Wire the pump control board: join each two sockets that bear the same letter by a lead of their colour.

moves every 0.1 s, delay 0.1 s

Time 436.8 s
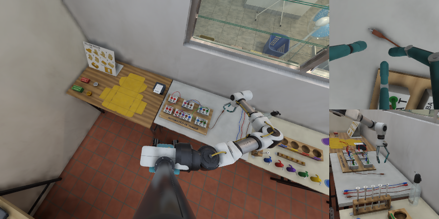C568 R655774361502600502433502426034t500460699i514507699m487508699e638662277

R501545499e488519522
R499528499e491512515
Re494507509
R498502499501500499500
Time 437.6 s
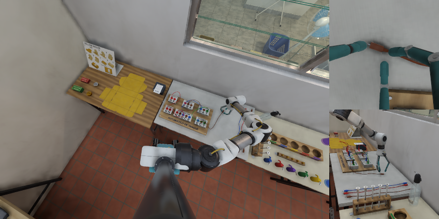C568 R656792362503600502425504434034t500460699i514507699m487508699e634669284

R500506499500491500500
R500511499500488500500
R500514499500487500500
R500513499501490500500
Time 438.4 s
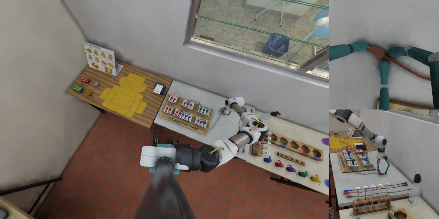C568 R657799362502600504436504423034t500460699i514507699m487508699e632672286

hold
hold
R499498499
Rt500501500
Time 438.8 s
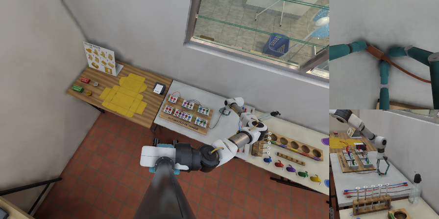C568 R657800362503600503436504423035t500459699i514507699m487508699e632673287

Rt500502500
hold
Rt500502500
hold
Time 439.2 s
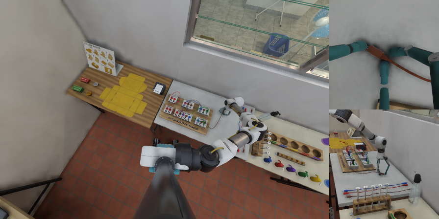C568 R657800362503600503436504423034t500460699i514508699m487508699e632673287

hold
Rt500499500
Rt500498501i497499501m503498501
Rt500497501
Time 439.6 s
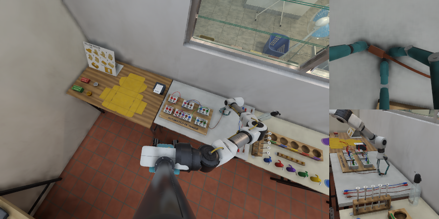C568 R657800362503600503436504423033t500461699i514508699m487508699e632673287

Rt500497500i497499501
Rt500499499i497499501m504497500
Rt500501499i497498501m504497500
Ri496498500
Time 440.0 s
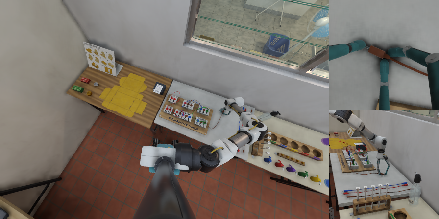C568 R657799362503600503436504423031t500457700i511507701m491505700e632673287

Rt500502500m504497499
Ri498499499m506497497
Rt500503500m507497497
Ri498499500
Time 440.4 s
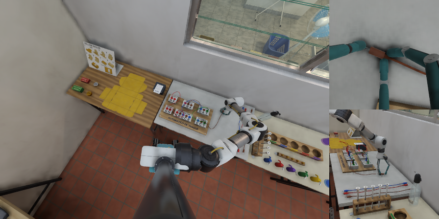C568 R658799362503600503436504423028t500459699i510506701m493504700e632673287

Rt500504501m506497498
hold
Rm506496498
hold
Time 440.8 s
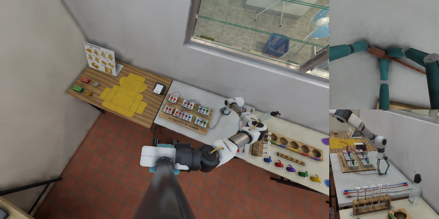C568 R658799363503600503436504423026t500461700i511506701m494504700e633673287

hold
hold
R498499498
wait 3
Rt500498499i492498498m500500499
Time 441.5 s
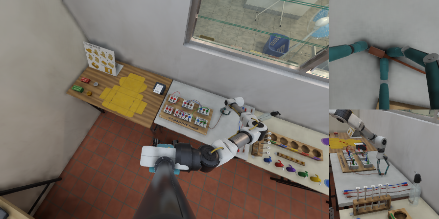C568 R657799362503600503436505423025t500461700i511505701m494503700e633673287

R499499499i491498497
Rt500498498i491499497
Rt500498499i491499497m505499499
Rt500499500i491499497
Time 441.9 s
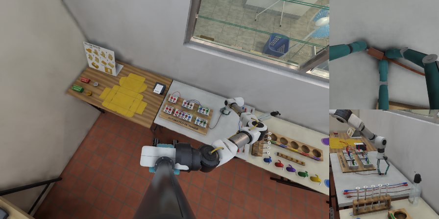C568 R657799362503600503436504423026t500459699i507504700m491504700e632673287

Rt500501500i492498497m507501499
hold
hold
hold
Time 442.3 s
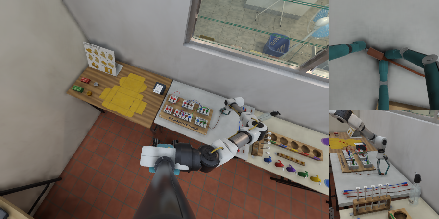C568 R657799362503600503436504423026t500459699i506504700m491504700e632673287

hold
hold
R498497498
hold
hold
